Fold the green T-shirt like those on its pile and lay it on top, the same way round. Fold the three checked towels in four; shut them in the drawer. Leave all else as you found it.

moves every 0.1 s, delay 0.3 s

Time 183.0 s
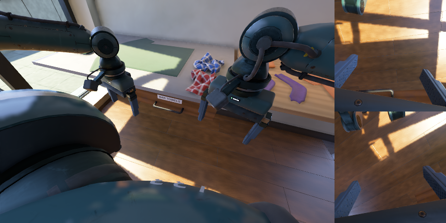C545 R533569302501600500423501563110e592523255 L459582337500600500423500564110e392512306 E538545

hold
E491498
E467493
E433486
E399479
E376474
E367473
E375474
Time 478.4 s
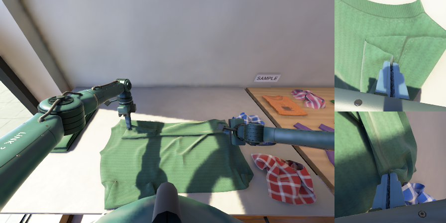C542 R573629358501574567502433574003e619550274 L448628365499595470502530595004e432557311 E500541

hold
hold
hold
hold
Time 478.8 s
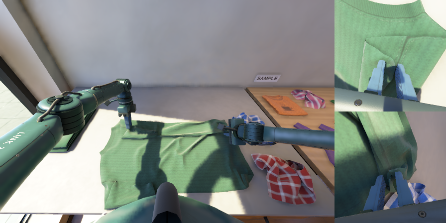C542 R573629358501575567502433575020e619550274 L448628365499595470502530595020e431556311 E500541

hold
R500498498501500500504 L499502502503500500503
R500496496501500500508 L499504505507500500506
R501496493 L499503511511499500500
R500495489499500500503 L499501517514499500504
R496489484496500500500 L500495519514500500500e483488498
R492481480494500500503e505486494 L502488517514501500503
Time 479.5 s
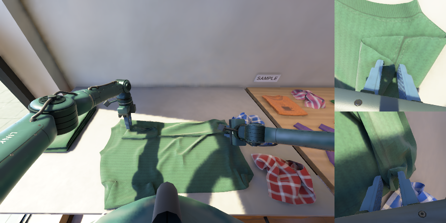C542 R574628356501574567502433574028e619550273 L448629366499597476502524597026e427556311 E500541

R486476477492501501500 L504482513513502500500
R481476478490504502500 L506480510511504500500
R477482480491508503500 L506483507507508500500
R475487483493511504500 L506488505504512499500
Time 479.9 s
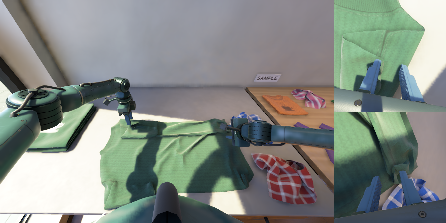C542 R570620348501579562502438579034e622545269 L449625374500600498503502600033e418549310 E500541

R474490485494513504500 L507491503503514499500
R473491486494514505500 L507491502503515500503
R471492487494514505500e483496524 L506491502503515500500
R470493487494514505503e479496526 L506493502502514500504
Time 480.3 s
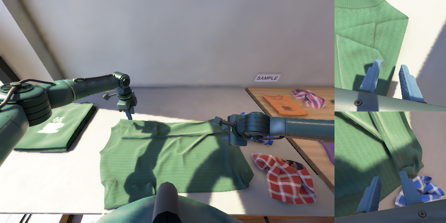C542 R562614341504585553515447583034e620543272 L451619376501600505516494599033e415546309 E500541

R468494488494514504500 L506493502502515499500
R468495489494513505500 L507494501502515499500
R467495489494513505500 L507494501503514500500
R467496488494514505500 L507495501503514500500
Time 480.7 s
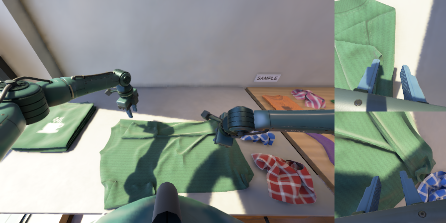C542 R547610335509590544538457582037e611541285 L455616377503600509539491592037e414545309 E500541

R467497488494514505500 L506496501503515500500
R466498488494514505500 L506496501502515500503
R467499489494514504500e471502519 L507497501502515499500e499497499
R468500489495514504500e472503517 L508497501503515499500
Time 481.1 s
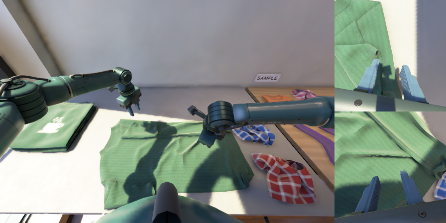C542 R533609330509594534557467575037e601543294 L457613377506599512558487581037e414544309 E500541

R469500489496514503500e469502516 L507497502503514500500
R469500488497514501500e468506515 L507497501503514500500
R469500488497515500500e466506514 L507497502504514500500
R469501488497515500500e465506512 L506499501504514500500
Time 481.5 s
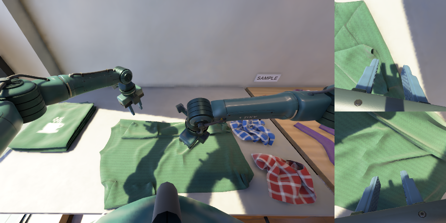C542 R521608326510596526571475566037e592543301 L460612377509599514572484568040e413543309 E500541

R469500489498515500500e464506510 L507498501504514501500
R470501488498515500500e465506508 L507498502503514501500
R469501488498515500500e463504507 L508498502503514500500
R469501489497515500500e465504505 L507498501503514500500
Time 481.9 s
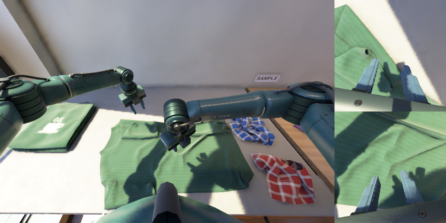C542 R506609321515597519585478547037e574547308 L463612378512598517585481548040e413544309 E500541

R468500489497515500500e465505503 L506498501504514500500
R469500488497516500500e466506501 L507498501504515500500
R468502488498516500500e465507499 L507500501504515500500
R468502489498515500500e466508497 L507499501504514500500
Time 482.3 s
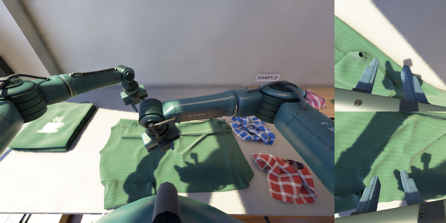C542 R493608316518598511594479528037e559548310 L466610379515597518594480529040e414543309 E500541

R471502490498513500500 L507499501503512501500
R476501491498511500500 L506499501502511501500
R481501493498509500500 L505500501502508500500
R486501495499507500500 L502500500502506500500
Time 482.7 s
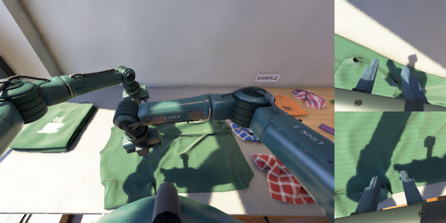C542 R480610311520598504598479508037e545552310 L469610379519596520597479508040e414544309 E500541

L501500500
hold
hold
hold
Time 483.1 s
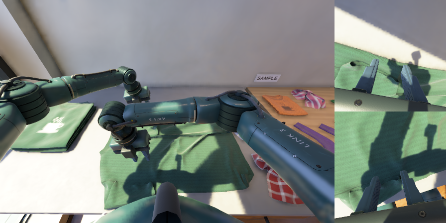C542 R474610309521598500598479498037e538553308 L471610379520596520598480498040e414545309 E500541

hold
B500503500
B500509500
R499500500 B500516500
B500522500
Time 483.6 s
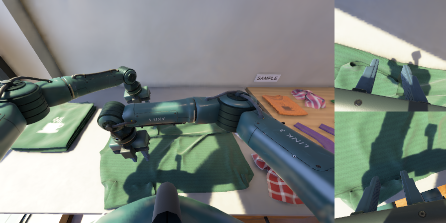C542 R474610309521598500598479498037e538553308 L471610379520596520598479498040e414545309 E500541

B500526500
B500530500
B500534500
B500536500
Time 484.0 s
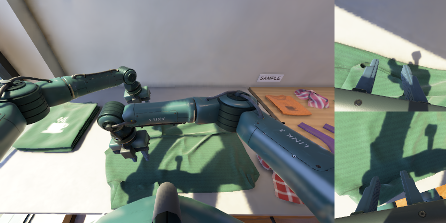C542 R474610309521598500598479498037e540553308 L471610379520596520598480498040e415545309 E500541

B500536500
B500535500
B500534500
B500531500
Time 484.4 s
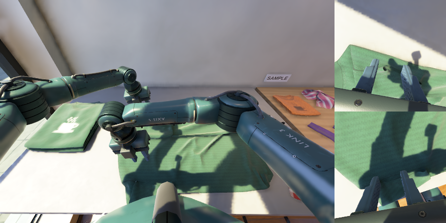C542 R474610309521598500598479498037e540553308 L471610379520596520598479498040e416545309 E500541

B500527500
B500522500
B500516500
B500510500
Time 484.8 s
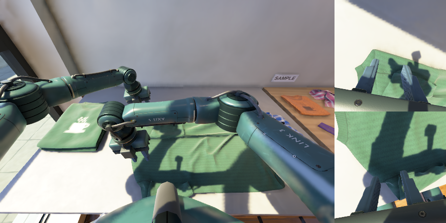C542 R474610309521598500598479498037e540553308 L471610379521596520598479498040e416545309 E500541

hold
hold
R500501500 L501501500
R500508500500500503500 L503509499500500502500
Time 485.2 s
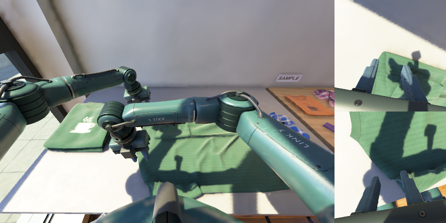C542 R474610309521598500598479498037e538553308 L471610379521596520598479498040e414545309 E500541

R499518501500500506500 L504519498500500504500
R499530501500500509500 L506530498500500507500
R498537500499500511500 L506537498500500509500
R498538500499500508500 L504537498500500507500
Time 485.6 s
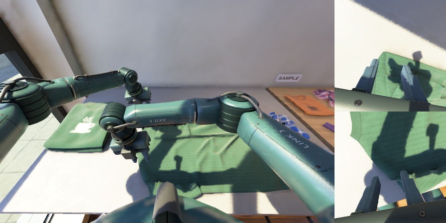C542 R474612309518598500598482498037e539553309 L471612379519596520598481498040e415545309 E500541

R499534500500500504500 L502533499
R499526500 L500525500
R500517500500500501500 L500517500
R500508500 L500508500
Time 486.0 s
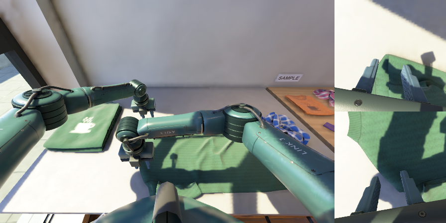C542 R473627310506600500600494498037e545562307 L473627378509597520600491498040e422551310 E500541

R500503500
hold
R500500500
L500500500500500501500
